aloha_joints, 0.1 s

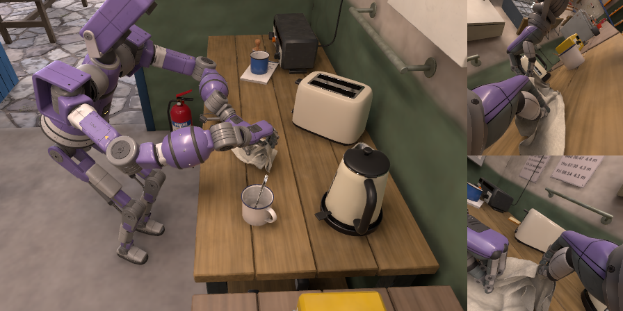R joints 105 28 -59 63 100 -46 -36, 714 -49 959, 25 40 -88, 54 70 47, 0, tips 16 40 124, 21 55 125, 4 55 124, -12 52 122. L joints 95 32 -74 100 20 -43 53, 636 -17 873, 42 -24 -88, -75 45 -48, 0, tips 10 -49 123, 17 -53 126, 7 -45 62, -10 -43 56. Torso joints 340. Camera 905 -933 1691, -25 71 -66, 95 32 -2
[1.655, 0.561, -1.288, 1.746, 0.352, -0.759, 0.920, 0.00, 0.010, -0.049, 0.123, 0.017, -0.053, 0.126, 0.007, -0.045, 0.062, -0.010, -0.043, 0.056, 1.830, 0.491, -1.024, 1.097, 1.754, -0.798, -0.620, 0.00, 0.016, 0.040, 0.124, 0.021, 0.055, 0.125, 0.004, 0.055, 0.124, -0.012, 0.052, 0.122, 0.340]

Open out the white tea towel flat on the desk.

[1.647, 0.559, -1.294, 1.733, 0.353, -0.753, 0.920, 0.00, 0.017, -0.064, 0.116, 0.021, -0.029, 0.115, 0.007, -0.044, 0.063, -0.010, -0.042, 0.056, 1.843, 0.476, -1.012, 1.054, 1.766, -0.817, -0.648, 0.00, 0.017, 0.049, 0.120, 0.020, 0.050, 0.123, 0.005, 0.053, 0.124, -0.012, 0.052, 0.122, 0.340]
